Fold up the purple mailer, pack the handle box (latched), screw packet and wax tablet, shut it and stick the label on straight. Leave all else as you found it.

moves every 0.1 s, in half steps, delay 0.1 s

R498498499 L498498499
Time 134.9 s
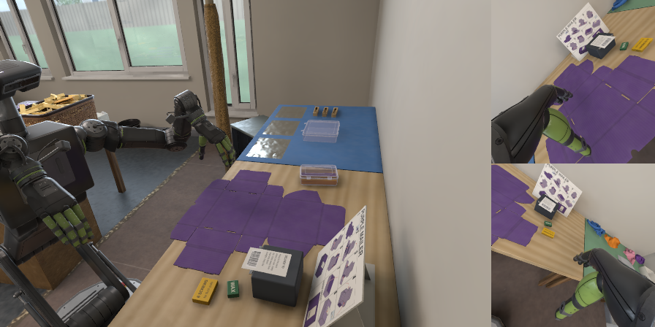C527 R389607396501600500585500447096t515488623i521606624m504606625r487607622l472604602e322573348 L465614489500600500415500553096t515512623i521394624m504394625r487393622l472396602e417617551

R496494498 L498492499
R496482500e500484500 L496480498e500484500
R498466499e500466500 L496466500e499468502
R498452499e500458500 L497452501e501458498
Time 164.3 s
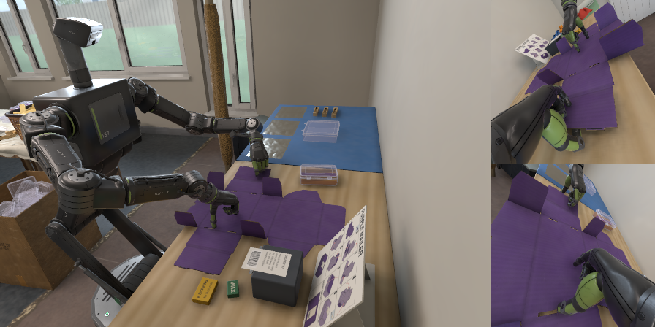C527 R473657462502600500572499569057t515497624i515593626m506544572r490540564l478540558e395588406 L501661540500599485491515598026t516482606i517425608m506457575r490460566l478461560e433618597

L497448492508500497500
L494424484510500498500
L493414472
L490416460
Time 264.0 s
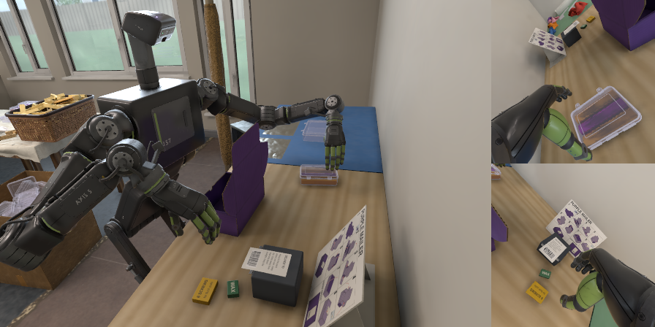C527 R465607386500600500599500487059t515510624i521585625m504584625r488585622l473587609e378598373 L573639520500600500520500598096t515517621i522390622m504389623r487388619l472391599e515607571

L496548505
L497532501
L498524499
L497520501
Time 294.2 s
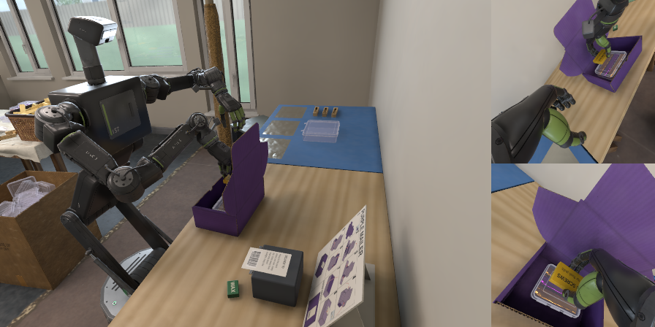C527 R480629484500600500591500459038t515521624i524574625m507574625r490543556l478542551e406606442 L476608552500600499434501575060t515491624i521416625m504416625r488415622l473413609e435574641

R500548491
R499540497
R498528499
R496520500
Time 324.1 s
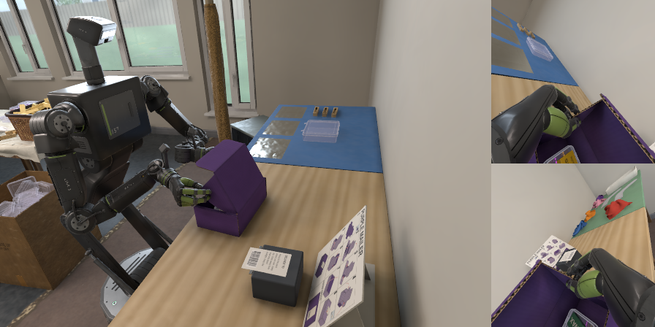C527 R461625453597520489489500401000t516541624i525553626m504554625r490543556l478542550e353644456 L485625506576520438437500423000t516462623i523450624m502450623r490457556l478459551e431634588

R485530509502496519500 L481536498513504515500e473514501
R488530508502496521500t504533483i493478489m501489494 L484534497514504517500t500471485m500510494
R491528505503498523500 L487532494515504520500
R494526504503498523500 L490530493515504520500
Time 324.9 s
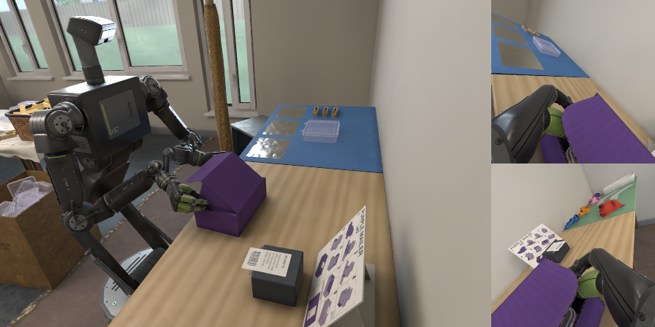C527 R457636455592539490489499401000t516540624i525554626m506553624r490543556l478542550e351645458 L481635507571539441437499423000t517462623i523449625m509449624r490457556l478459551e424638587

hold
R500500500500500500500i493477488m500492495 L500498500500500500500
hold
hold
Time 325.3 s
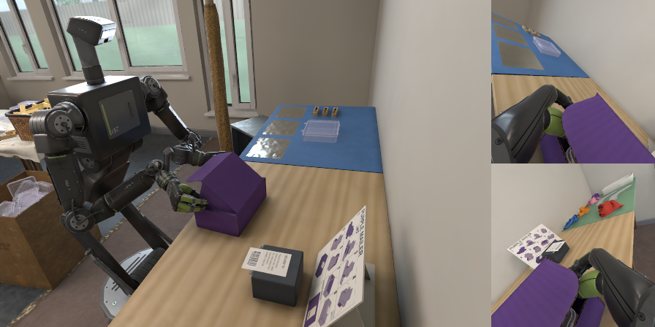C527 R457635455592538488487499401000t516540624i524553626m506552623r490543556l478542550e351645459 L481635508572538442438499422000t516462623i522450625m508450624r490457556l478459551e424638587

Rt504534482m500493497
R498498499500500500500 L498498499500500500500
hold
hold
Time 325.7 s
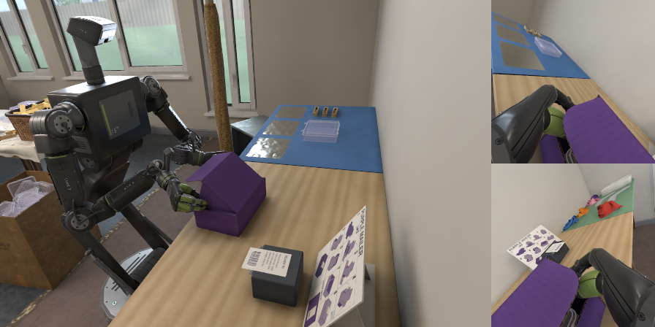C527 R457635455592538487487499401000t516540624i523553626m507552624r490543556l478542550e351645459 L481635508573538443438499421000t516463623i522450624m508450624r490457556l478459551e424638587

Lt501470485m497509495
R498498499500500500500 L498498499500500500500
hold
hold
hold
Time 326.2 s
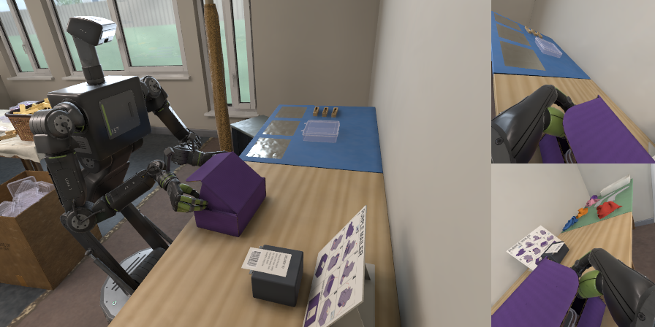C527 R457635455592538487486499401000t516540624i523553626m506552624r490543556l478542550e351645460 L481634508573537443439499421000t515463623i522450624m506450624r490457556l478459551e424638587

hold
Rt502520492i497487495m499496499 Lt500483493i498510495m499505497
Rt500502500i500499500m500499500 Lt500498500i500501500m500501500
Rt500498500i500502500m500502500 Lt500502500i500498500m500498500
Rt500497500i500505500m501504500 Lt500503500i500496500m501496500
Rt500495499i500507499m500507500r500499502l500499501 Lt500504499i500495500m500495500
Rt499495499i500507499r500498504l500499503
Rt499497500i500503500m500504501r500497505l501498506 Lt500501500i500497500m500497500
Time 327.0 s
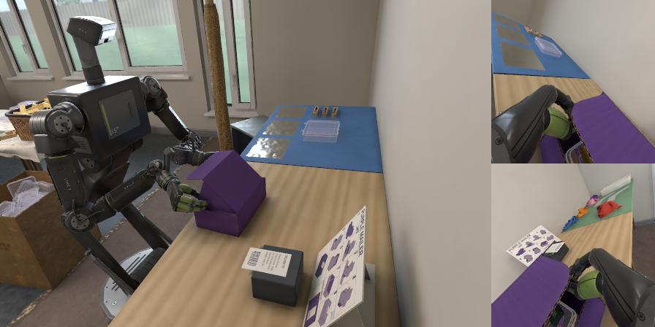C527 R457635455591538487486499401006t516536625i523558626m507556624r490543556l478541551e351645460 L481635508573538443438499421005t515466624i522446625m506447624r490457556l478459551e424638587

Rm500501501r500499506 Lt500499500m500498500
R488496501501496503500i500499500l500499502 L490498507504506502500i500498500m500497500r500502502l500501502
R467496505502492505500r500501503l500500502 L471498515505508504500t500499501i501497501m500497501r500501504l500501503
R453490496r500500502 L468498521506510501500m500497501r500503505l500501503
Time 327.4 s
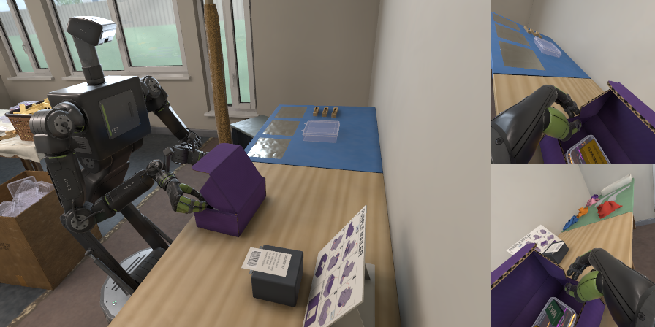C527 R457635455591539488488499401013t515533625i523561626m507560625r490541563l479539556e351645459 L481635508571539442437499422009t515467623i522443625m506443624r490458557l478459552e424638588

R460478477r500500502 L492494523511520494500r500501506l501501506
R474466461498496504500l500500502e483490459 L514490522517528492500i501499500
R488456459491488509500r500499501e497482444 L523488522518530490500r500499503e535456573
R499448464487482514500r500499501e512478441 L523488522518530490500r500500502e532448574
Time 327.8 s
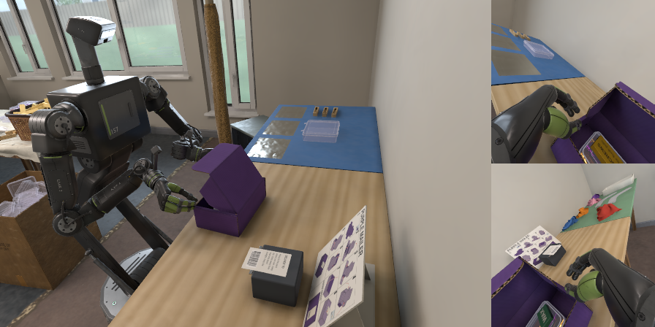C527 R448631451591542492491499400012t515533625i523560625m507560625r490541565l478539558e344644453 L478634513564543436427507432012t515467624i523441625m506440625r490460563l479460558e425635599

R505442474485478517500l501500501e527476442 L521488521518532490500r500500502e527444572
R511438481485476519500e539472443 L521488521518532490500e524442568
R516436485482476520500e549470446 L521486521518530490500e521438565
R518436489482476520500t500501500i500499500e555464448 L521486521518530490500e519434559
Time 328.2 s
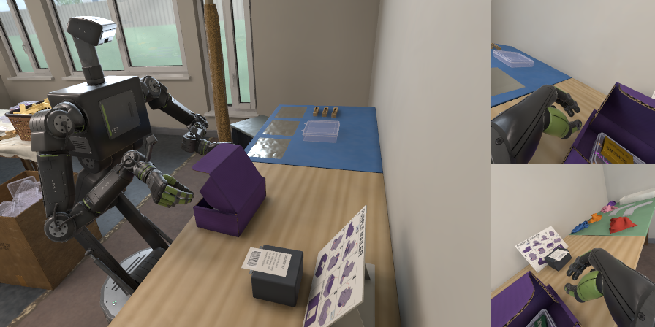C527 R449619445585552501508488401012t515533625i523561625m507560625r490540566l479539560e349639440 L483632517551548428414521454012t515467624i524440625m506440625r490460566l479460559e431623615

R518438490485476519500e556462451 L523486517518532490500l500501501
R519438493485476519500t500503499m500499500e559458457 L525486514518532490500
R520438500482476520500t501508498i500497499m499496499r500500498l500500499e564454461 L525484512518530490500
R520440509483476518500t500503500i500499500m500499500r500501500l500499500e569452470 L526482510518530490500
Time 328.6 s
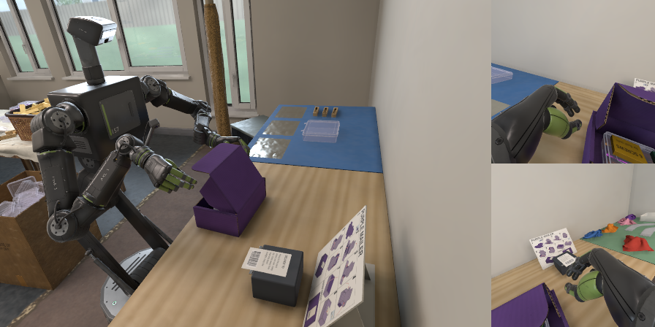C527 R453606443575565508528479406010t515534624i523560625m507560625r490540566l479539560e361630430 L487630521537555425408533479012t515467624i524440625m506440625r490460566l479461560e435609626

R521450525485476519500t501507498i500496499m500497499r500500499l500500499 L525482507518530490500
R518462541485474519500t500498500i500501500m501500500r500500501l500500501 L527482504518532490500
R515476553485476519500t500505498i500497499m500496499r500500499l500501499 L526482501518532490500
R513490559485476519500t499497501i500501500m500501500r500500501l500500501 L524482500518530490500
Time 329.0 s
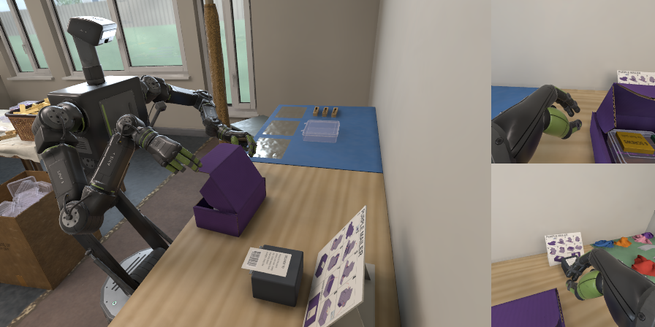C527 R458596449562577511549473417001t516541623i523557625m507557624r490540565l479539559e377621426 L493627522523563426409541505012t515467624i524440625m506440625r490460566l479461560e438597631

R510500560485476519500t500506498i499497499m499497499r500500499l500500499 L525482498518530490500
R508502559483476518500t500497501i500502501m500501501r500500501l500500501 L525482494518530490500
R508504559483476518500t501507497i499497499m500496498r500500499l500500499 L525482494518530490500
R507504556485476517500t500498502i501499501m500497501r500500501l500500501e542474519 L523482493518530490500t500499500
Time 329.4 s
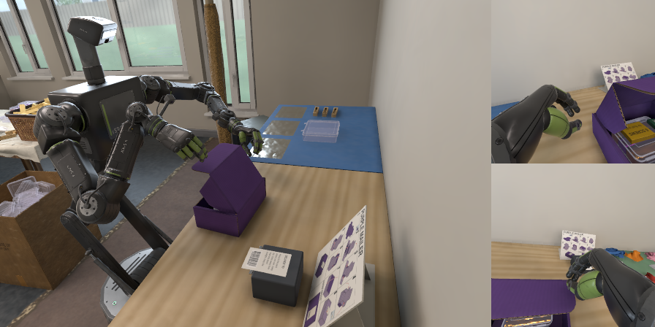C527 R460596462548587511567472431000t515542622i523556624m506555624r490540565l478539559e388615429 L499624522511571431416544532012t515467624i524440625m506440625r490460566l479461560e443588631

R507502547488480517500i501497501e536476517 L519482493515526491500
R505502542489482515500e534480518 L515484491512522492500
R504504544489482515500t500502501i500495500m500498500e532480521 L516486490512522492500
R506504549489480515500t500504499i499497499m500498499l501500499e535470516 L518484489515524491500
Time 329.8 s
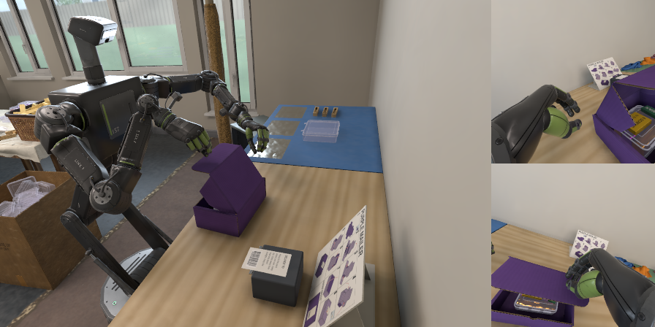C527 R462598473535594508580475446000t515540624i524554626m506552625r490540566l478539560e397610434 L503622520503578437428545553011t515466624i524440625m506440625r490460566l479461560e450573627

R505502546489482515500t501515494i498492497m499492496r500500498l501500498e532462506 L520482489518526490500i500501500m500501500
R502500525492490507500t503525488i497488494m499487493r500500497l501500497e519474502 L519484487518528490500
Rt502515494i498492497m499492497 L519482482518530490500t500499500e526440433
R496498498t501505498i499497499m501497499r500500497l501500497 L516484479520530489500e523458436
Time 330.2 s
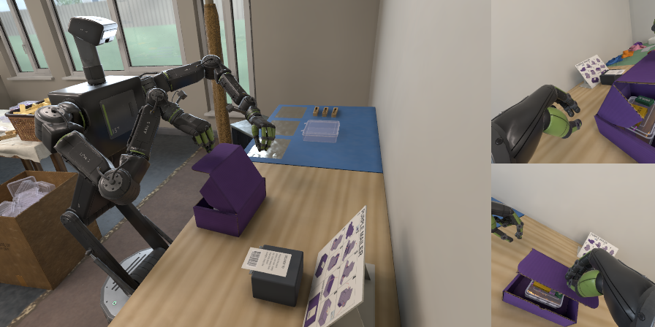C527 R463599482525597503588479457000t515545623i524551625m505549624r490540564l479539558e403604436 L508619518497584447443542571010t515466624i524441625m506441625r490460566l479461560e457555615

Rt500498501i499499500m502502502r500500497 L514484475520530489500e521476439
Rm501502501r500500497l500500498 L510486474519530491500e520488443
Ri500498500r500501498l500501498 L506488472518530490500i500501500e519496445
Rt499500499i500498499 L503490469518530490500e517500444
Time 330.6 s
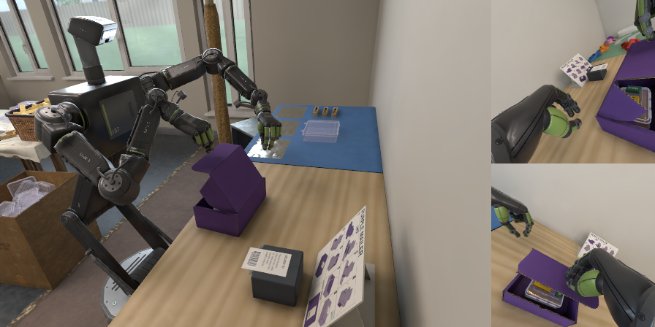C527 R463599482525597503588479457000t516544623i524552626m505548624r491540561l479539555e403604436 L512617514492592461464534587009t515465624i524441625m506441625r490460566l479461560e461548602

Rl500501500 L498492466518530490500m500501500e517506444
Ri499498499r499501500 L494494466518530490500e514512449
L491494467518530489500e514516449
L490498469518530490500e513520449
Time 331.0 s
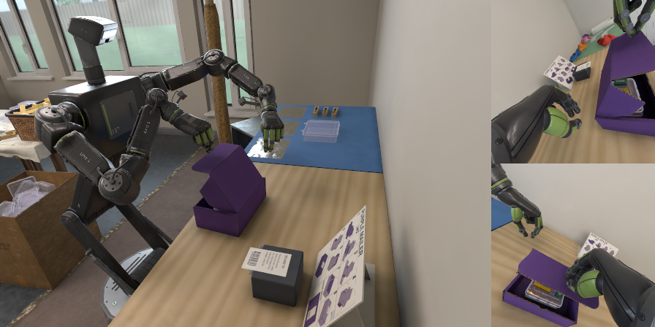C527 R463599482525597503588479457000t516544623i525552625m505548624r490541560l479540554e403604436 L512615508491597476488523597008t515465624i524442625m506442625r490460566l479461560e465549591

L487498470515526491500t500498499i500501500e508514453
L487498472509516495500t500499500e506510463
L487500472
L486500474
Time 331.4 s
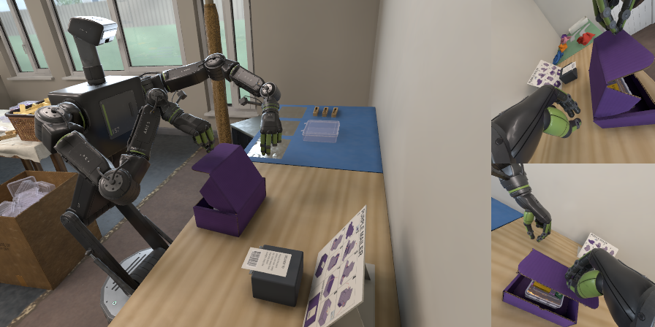C527 R463599482525597503588479457000t516543623i524552625m505548624r490541560l479541554e403604436 L510616502494599488508513599007t515464624i524443625m506442625r490460566l479461560e467551582

L486498474t500499500i500501500
L486498474t500494498i499503499m500502499r500500499l500499499
Rm500501501 L486500474t500499500i500501500m500500501r499500500
L486500474t500496499i499502500m500502500r500500499
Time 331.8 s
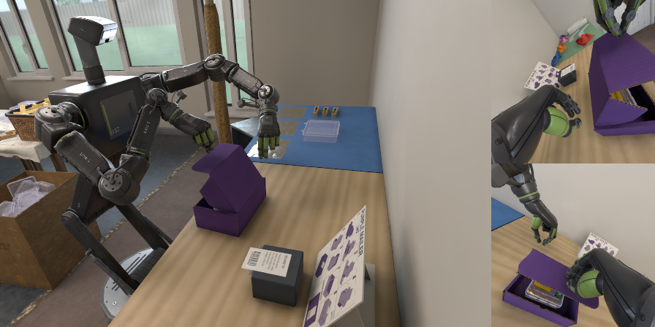C527 R463599482525597503588479457000t516543623i524552625m505548624r490541560l479541554e403604436 L508616496494599488508513599005t515463624i524444625m506442625r490460566l479461560e467551578

L486500474t500502500i500499500m500499500r500500501
L486500474t500501501i500499500m500501500l500500501
L486500474
L486500474
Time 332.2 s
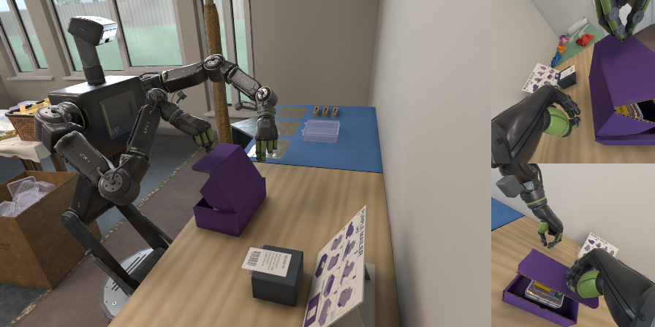C527 R463599482525597503588479457000t516543623i524552625m505548625r490541560l479541554e403604436 L505617490494599488508513599003t515462624i523444625m506443625r490460566l478460559e467551575

Rt500500499m500502500 L488500474i500501500m500501500
L487500472
L486498474
L486498474
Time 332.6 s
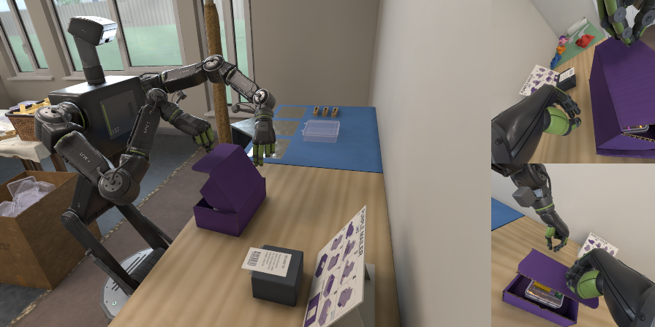C527 R463599482525597503588479457000t516543622i524552625m505549624r490541560l479541554e403604436 L503617484494599488508513599003t515462625i523444625m506444625r490460567l478461560e466551571

Rt500501500 L488500474t500494499i500504500m500505500
L488500474
L486500474t500495500i500504500
Rt500501500 L486500474t500494498i499503499m500503498r500500499l501500499
